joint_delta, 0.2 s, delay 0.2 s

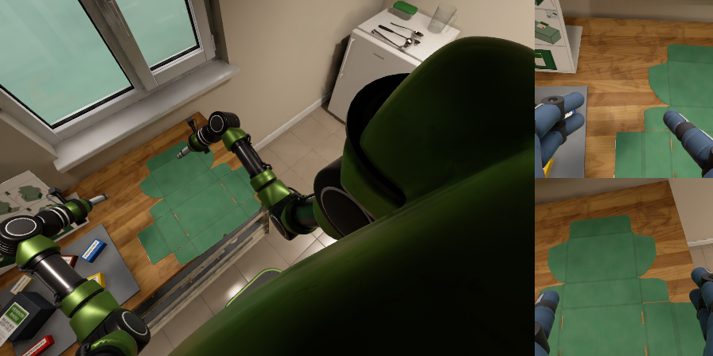R joints 5 12 95 45 -78 77, 660 -186 1104, 56 2 -83, -3 -100 -5, 126, tips 0 -75 146, 12 74 147, -12 74 147. L joints 10 18 86 49 -85 67, 686 217 1105, 56 -8 -83, -9 -100 3, 79, tips 0 49 146, 12 -47 147, -12 -47 147. Torso joints 844. Base. Head -41 62. Camera 83 -45 1831, 36 -31 -88, -65 -76 0

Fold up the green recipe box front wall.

R497500500498501502500t500500500i500500500m500500500 L502501497502499498501t500500500i500500500m500500500 B493420507
